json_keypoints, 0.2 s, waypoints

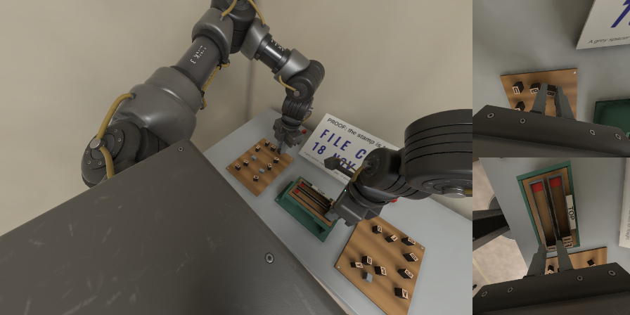R 387 -11 113, -1 0 -100, 100 7 -1, 21. L 505 253 48, 0 0 -100, -25 -97 0, 17. Base. Camera 98 57 548, 38 45 -81, 77 -64 0
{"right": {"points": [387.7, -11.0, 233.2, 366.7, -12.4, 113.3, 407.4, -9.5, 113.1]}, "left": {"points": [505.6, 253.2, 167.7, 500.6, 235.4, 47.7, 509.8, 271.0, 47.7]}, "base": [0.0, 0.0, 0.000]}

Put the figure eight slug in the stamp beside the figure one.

{"right": {"points": [399.2, -26.8, 247.1, 378.1, -28.1, 127.2, 418.9, -25.6, 127.0]}, "left": {"points": [498.0, 236.5, 204.5, 495.8, 226.5, 84.5, 499.5, 246.2, 84.5]}}
